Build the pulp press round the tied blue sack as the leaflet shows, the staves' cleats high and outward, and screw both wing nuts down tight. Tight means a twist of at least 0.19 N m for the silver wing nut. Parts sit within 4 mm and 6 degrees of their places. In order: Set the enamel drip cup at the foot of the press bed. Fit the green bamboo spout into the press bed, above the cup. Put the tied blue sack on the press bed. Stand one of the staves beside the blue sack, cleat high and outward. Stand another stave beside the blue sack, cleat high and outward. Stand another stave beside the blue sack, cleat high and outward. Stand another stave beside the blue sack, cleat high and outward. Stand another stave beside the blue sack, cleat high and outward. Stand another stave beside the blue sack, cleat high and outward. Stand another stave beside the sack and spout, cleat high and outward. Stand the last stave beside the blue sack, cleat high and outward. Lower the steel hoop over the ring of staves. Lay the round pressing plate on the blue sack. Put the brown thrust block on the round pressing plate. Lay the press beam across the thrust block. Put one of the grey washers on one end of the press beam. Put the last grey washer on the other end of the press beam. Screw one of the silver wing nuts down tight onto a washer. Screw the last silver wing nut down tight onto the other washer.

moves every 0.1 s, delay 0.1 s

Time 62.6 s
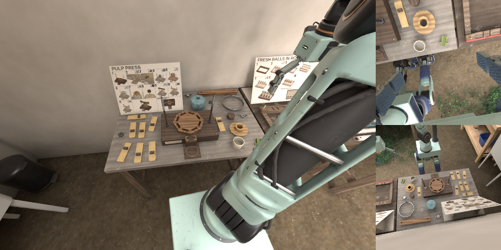C551 R595576353500600500598500519138e546501280

hold
R499502500
R498504500499500500460
R494513499497501500460
R490525499496501500460
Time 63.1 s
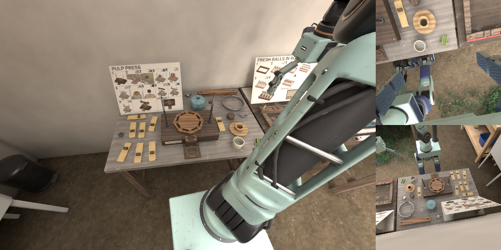C551 R595577353500600500598500519138e546501281

R487539500495501500460
R484549499494501500460
R482556499495501499469
R480557499496501499500
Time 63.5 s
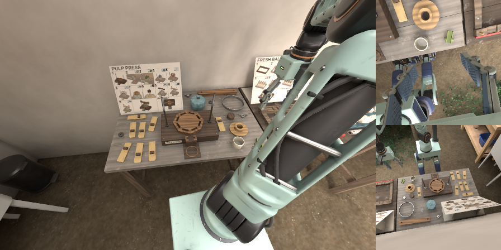C551 R588596353500600491598501517083e547502284

R478555498496501499500
R476557497496501499500
R477556496496501499500
R479553495496502499500
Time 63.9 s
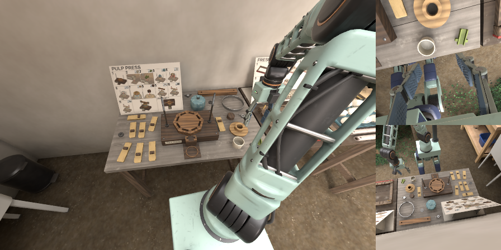C551 R578621352502599484599501516074e550505292

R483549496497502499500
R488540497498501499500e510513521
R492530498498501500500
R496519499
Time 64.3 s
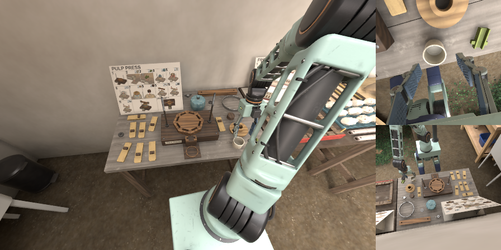C551 R572641350503598479599500513074e554510303

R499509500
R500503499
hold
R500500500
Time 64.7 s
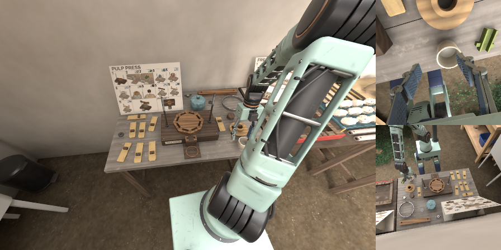C551 R571645350502598479599500513074e555513306

hold
R501499500
R503498500
R506496500
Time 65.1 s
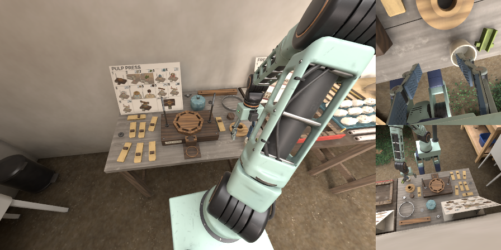C551 R571644350502598479599500513074e555513306

R514496499500500499500
R521497498
R525500497
R524502497
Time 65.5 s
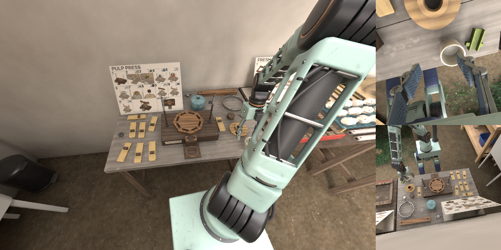C551 R578643350503598479599500513074e557513305

R518504498
R510504499
R504503499500500500500
hold
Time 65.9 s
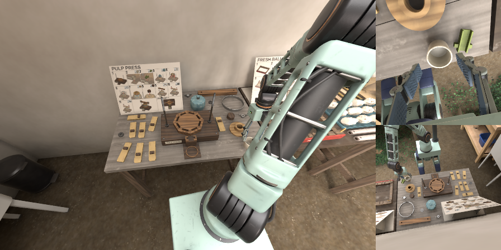C551 R585644349503598479599500513074e560514305

hold
hold
R500502500
R501505501
R502511501
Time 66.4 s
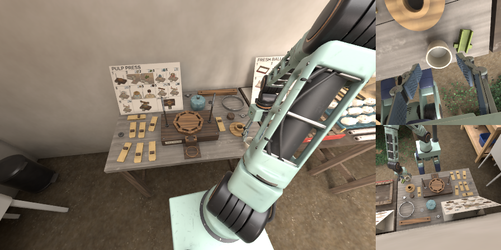C551 R585645349503598479599500513074e561514306

R502515500
R501517500
R500517500
R500512500
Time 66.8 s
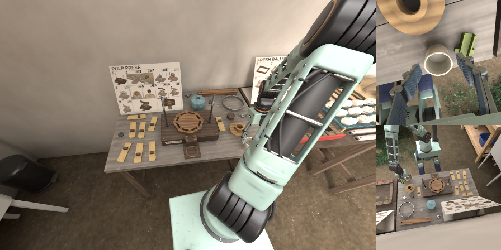C551 R586652349503598479599500513074e563517309

R500507500
hold
hold
R500500500500500500474
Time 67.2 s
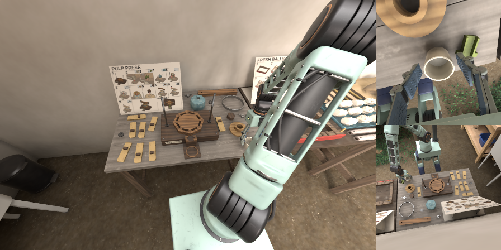C551 R586654349503598479599500513074e564519311

hold
hold
hold
hold
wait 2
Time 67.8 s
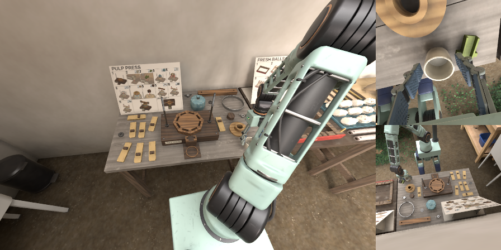C551 R586655349503598479599500513065e564519311

hold
hold
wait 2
R500500500500500500490
hold
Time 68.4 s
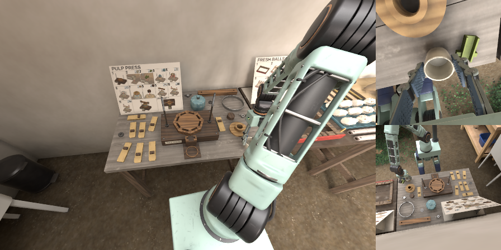C551 R586655349503598479599500513056e564519311

hold
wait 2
R500497500
R499493500
R497487499
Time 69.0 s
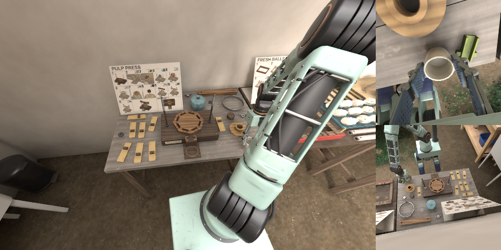C551 R586654349503598479599500513056e563519310

R494483498501500500500
R484481497
R473481495
R460487492500500500500
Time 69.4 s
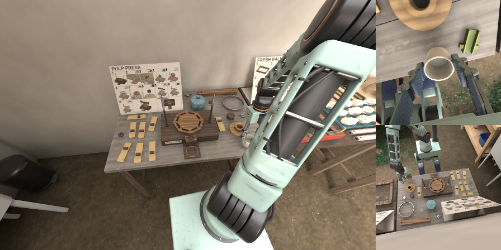C551 R581646348503598480599500513056e559514306

R450493490501500501500
R445496487
R444498486499499501500
R444498486498499501500
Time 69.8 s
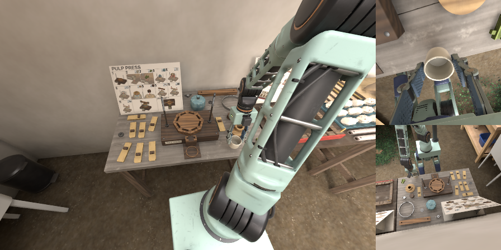C551 R559643343503598481599499513056e549508300

R443498487497500501500
R443496488497500501500e485497498
R442496490497499501500
R445497494
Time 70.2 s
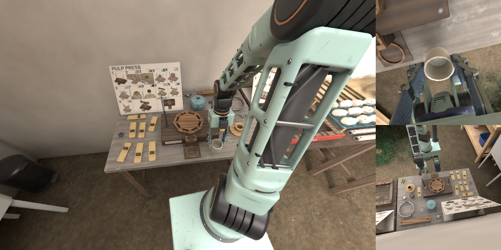C551 R534642337503597478599500514056e540506298

R446499499499501501500
R453504503501501500500
R465511505502501500500
R478515505
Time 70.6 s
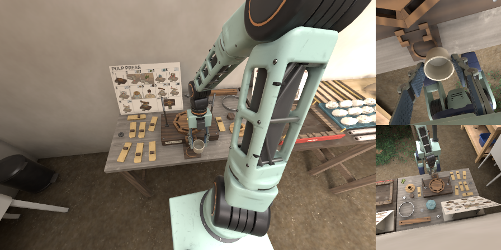C551 R513643337504597478599499514056e533506301

R489515503501501501500
R496512501
R499508500
hold
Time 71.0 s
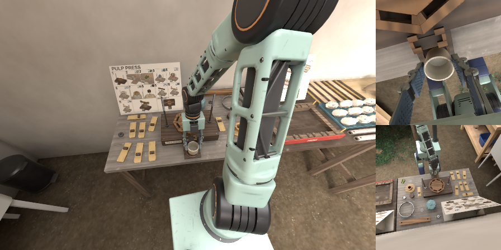C551 R508649338503598479599500513056e531509307

R500501501
hold
hold
R500500500
R499501500
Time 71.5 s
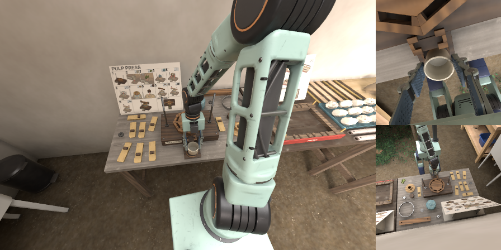C551 R508649338503598479599500513056e531510308

R498502501501500500500
R498503501
R498503501
R499504501
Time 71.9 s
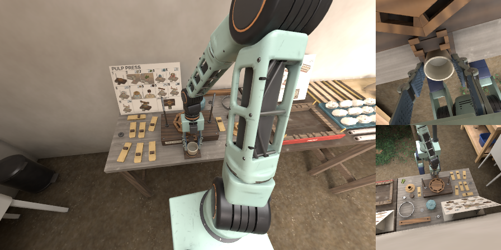C551 R507651338503598480599500513056e531510309

R500506501
R500507500
R500506500
R500503500
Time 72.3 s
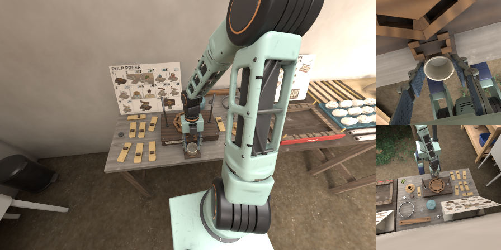C551 R507653339503598480599500513056e530511311

R500501500
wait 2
R500501500501500500514
R500501500501500500512
hold
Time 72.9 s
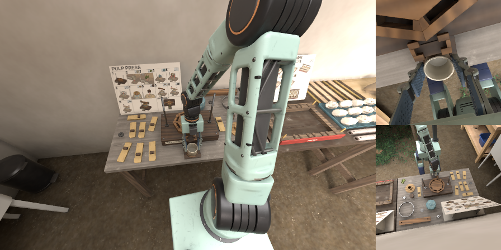C551 R507654339503598480599500513056e530512312

hold
R500498500
R500495500
R501489500
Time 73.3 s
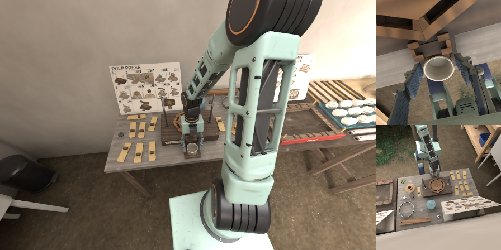C551 R507654339503598480599500513068e530511311

R504482500
R511478501500501500476
R522477501500502500500
R535480502500503500500
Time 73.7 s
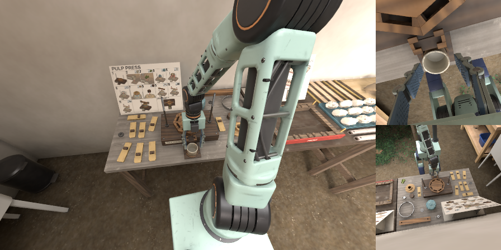C551 R509647339503598481599500512067e532508305

R548485504500504500500
R556492505500505499500
R560497506501505498500
R561500506502505498500
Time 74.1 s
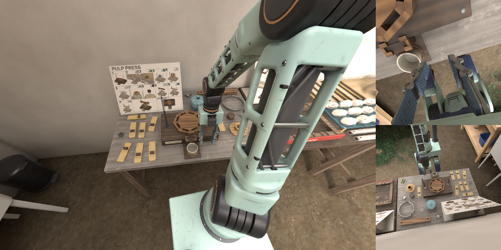C551 R529640341501598481600500506044e537505297

R561503508504506498500e520502499
R561507509505507497500e521504502
R560509511506508497500
R560509513507508497500
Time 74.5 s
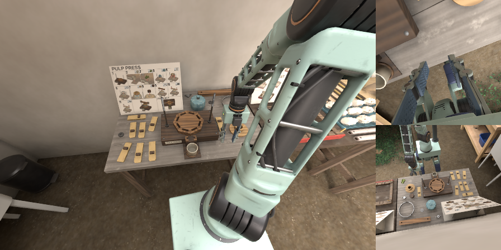C551 R555641344502599486600498497044e545506296

R560509513507507498500
R560509514507507499500
R559509513506507500500
R553510512504506501500
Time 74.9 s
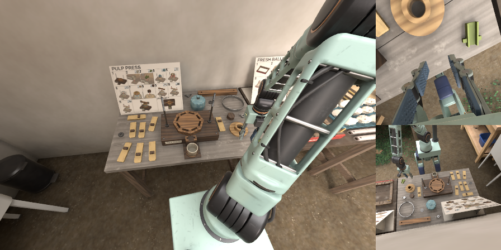C551 R581645349502600495599497486044e556509299

R544512509503504501500
R530512507503503500500
R517510504
R508506502
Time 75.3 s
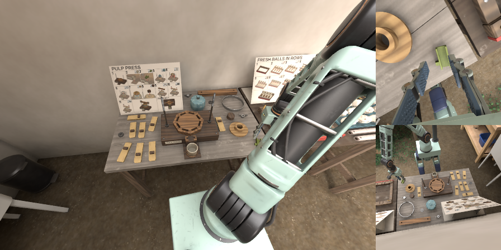C551 R600650353500600500598500478044e568516302

hold
R500500500500500500500
hold
hold
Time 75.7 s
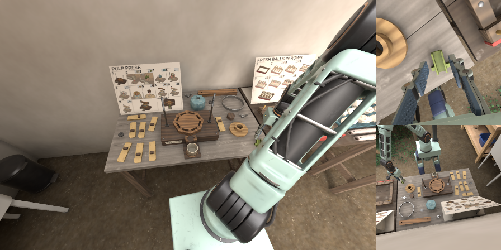C551 R603651354500600500598500478044e570517303

R500503500
R500506500
R500510501
R501513501
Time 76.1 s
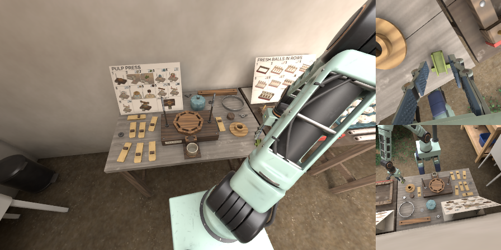C551 R603653354500600500598500478044e570518304

R501513501
R500512500
R500509500
R500505500
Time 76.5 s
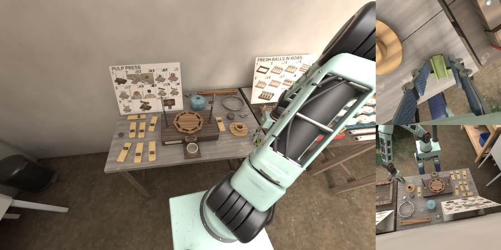C551 R603658354500600500598500478044e572521306

hold
hold
R500500500500500500473
hold
hold
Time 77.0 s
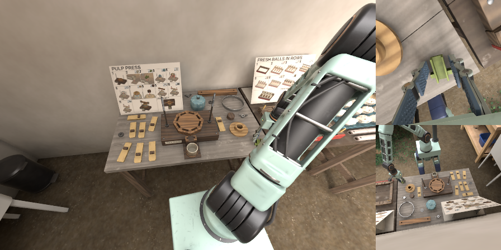C551 R603659354500600500598500478044e573521307

hold
hold
hold
hold
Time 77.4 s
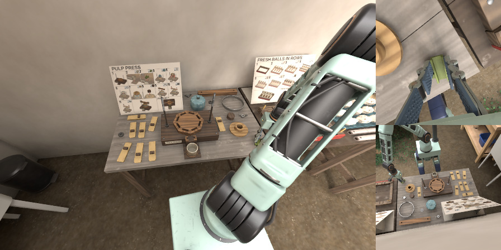C551 R603659354500600500598500478025e573521307

hold
R500497500
R499493500500499500500
R497486500500498499500
R495480499499495498500
R487476497498489496500
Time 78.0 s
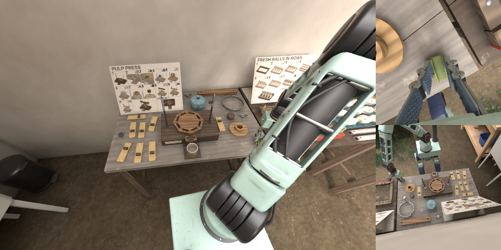C551 R603657354500600500598500479025e571520305

R479475496497482494500e475481488
R469478494494473491500e469481489
R463482492492467490500e465483492
R460485492491464491500
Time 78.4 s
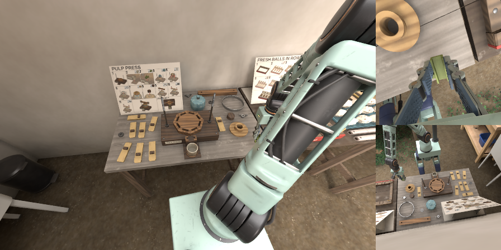C551 R594646352510599497599490506025e560512301

R460485492489462492500
R461485492488461494500
R462484492488461497500
R464484493488460500500
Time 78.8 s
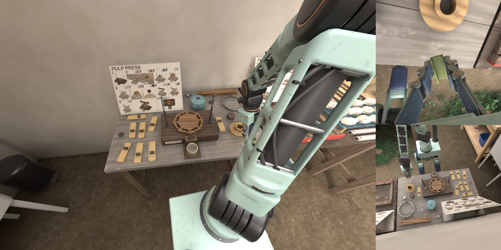C551 R578640349525597493582483554025e546506297

R465484494489460503500
R465486496489461505500
R464488496489460507500
R463491498490460508500
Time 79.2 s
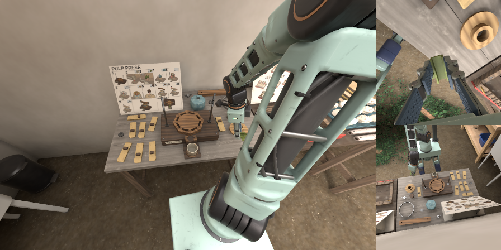C551 R563633346529596494535495593025e540502289

R462493499491459509500
R462495499492459508500
R461497499493459508500
R460499499494459509500
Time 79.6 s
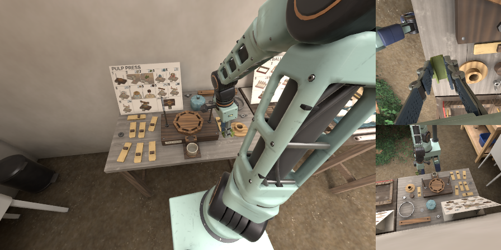C551 R544629345521598496467511594025e536500284

R460500499495459509500
R460501499496459508500
R460503500497459508500
R460506500497460508500
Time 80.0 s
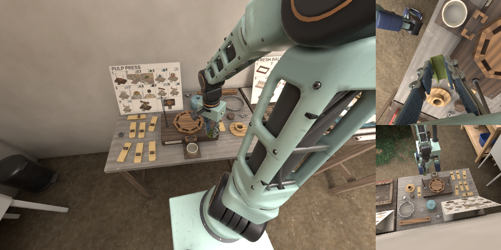C551 R527629344512599499418511556025e534500282

R463508500498463507500e508503512
R469513501500469506500
R476517500500475505500
R484520500500483504500
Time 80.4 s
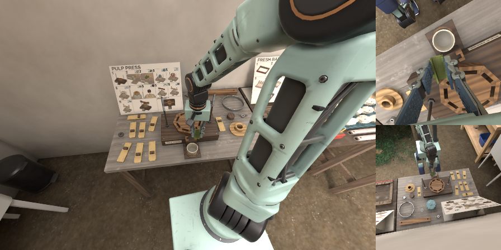C551 R511632344503600500400503505025e536501287

R491518500500491502500
R496514500501496501500
R499508500
R500504500
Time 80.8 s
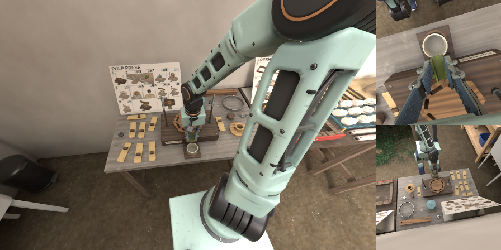C551 R506640344500600500401500487025e539504295

hold
hold
hold
R500500500499501500500
R500502500
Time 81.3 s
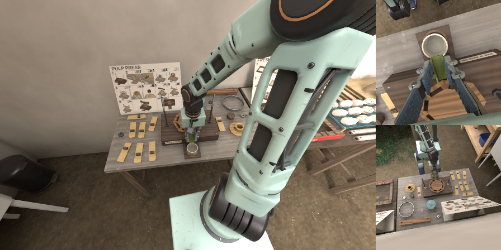C551 R506641344500600501401500487025e539505296

R501503500499500499500
R501504500499500499500
R500505500
R500506500
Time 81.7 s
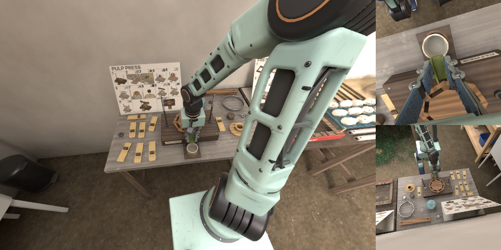C551 R506642344500600499401500488025e540505298

R500506500
R500506500
R500505500
R500504500
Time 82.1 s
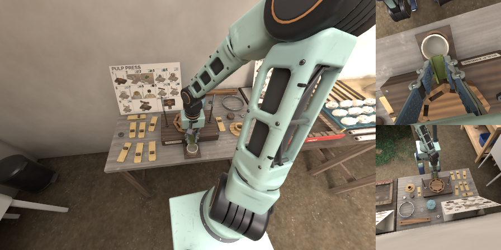C551 R506645344501600499401500488025e540507301

hold
hold
R500501500499500500515
R500501500499500500511
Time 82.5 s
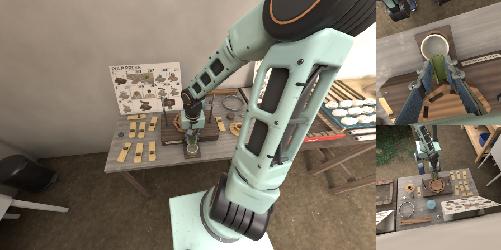C551 R506645345500600499401500488025e540507301

hold
hold
R500500500
R500497500
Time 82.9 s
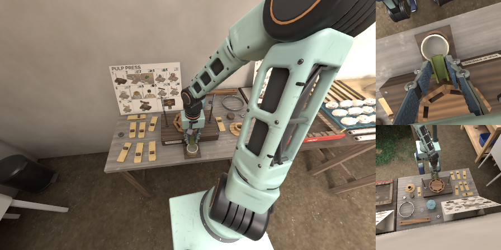C551 R506645345500600498401500488035e540507302

R500491501500501500500
R500483502
R500478508500503499508
R499475518500506499500
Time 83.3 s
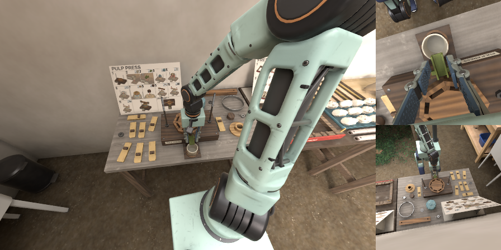C551 R507641345500600498401500489036e540505298

R499477529500510499500
R500480541501514498500
R501486548501518498500
R502490555501521498500
